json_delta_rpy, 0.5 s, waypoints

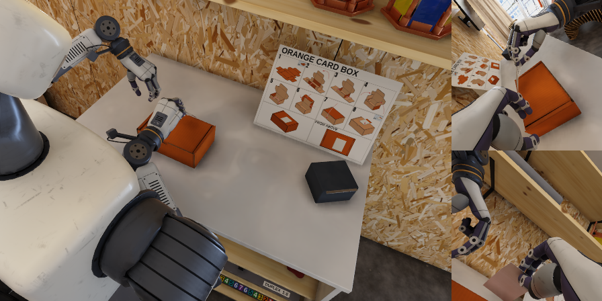R 512 113 183, 83 6 -55, 55 5 84, 0, tips 16 40 123, 24 52 125, 6 51 125, -10 43 56, -22 42 51. L 541 267 145, 1 -5 -100, -12 99 -5, 35, tips 15 -22 124, 23 -72 125, 6 -72 125, -10 -40 66, -21 -39 60. Base. Camera -32 -314 823, 58 27 -77, 50 -86 8

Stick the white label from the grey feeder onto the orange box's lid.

{"right": {"position": {"x": 0.6, "y": -2.2, "z": 0.4}, "rotation": {"roll": 0.2, "pitch": -0.1, "yaw": 0.2}, "thumb": {"thumb_x": 1.5, "thumb_y": 7.7, "thumb_z": -2.4}, "index": {"index_x": -1.0, "index_y": -3.9, "index_z": -1.6}, "middle": {"middle_x": -0.6, "middle_y": -4.7, "middle_z": -2.2}, "ring": {"ring_x": -0.2, "ring_y": -0.2, "ring_z": -0.1}, "little": {"little_x": 0.5, "little_y": -0.4, "little_z": 0.3}}, "left": {"position": {"x": -0.1, "y": -1.5, "z": 0.6}, "thumb": {"thumb_x": 0.2, "thumb_y": 0.1, "thumb_z": 0.0}, "index": {"index_x": 0.0, "index_y": 0.3, "index_z": 0.2}, "middle": {"middle_x": 0.0, "middle_y": 0.4, "middle_z": 0.2}, "ring": {"ring_x": -0.1, "ring_y": 0.0, "ring_z": -0.2}, "little": {"little_x": 0.7, "little_y": 0.4, "little_z": 0.1}}, "base": {"forward": 0.0, "left": -0.1, "turn_left": 0.0}}
